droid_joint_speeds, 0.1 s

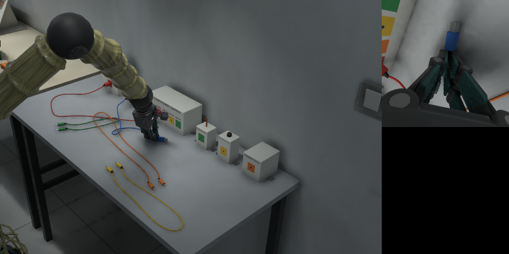R joints 143 29 14 114 -50 -21 100, 745 -245 23, 31 21 -93, -85 -38 -37, 6. Torso joints 478. Base. Camera -80 -1534 1005, 53 67 -53, 79 -61 2

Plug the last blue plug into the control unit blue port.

[0.00, 0.00, 0.00, 0.00, 0.00, 0.00, 0.00, 0.94, 0.000, 0.000, 0.000, 0.00]
